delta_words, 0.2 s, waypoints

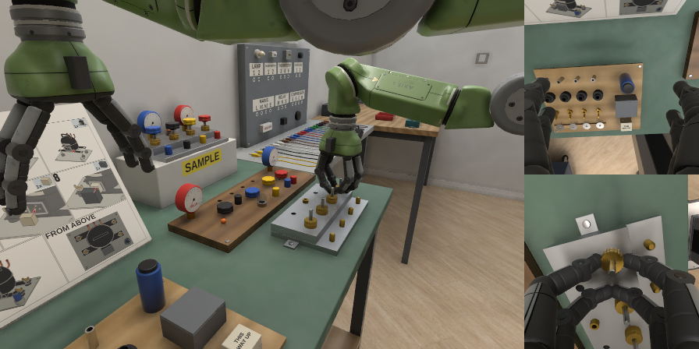R 181 293 683, 0 100 1, 72 1 -70, 18, tips 19 -16 146, 18 18 146, -18 5 142, -18 -5 142. L -214 129 340, 0 100 0, 59 0 81, 126, tips 18 74 147, 18 -74 147, -18 -74 147, -18 74 147. Base. Camera 323, 0 35 94, 100 0 0

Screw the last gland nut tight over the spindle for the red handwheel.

R left 4 down 1 away 7 tipnear 1 cw 30 close 15t500526487i500462479m500476485r500524486 L right 0
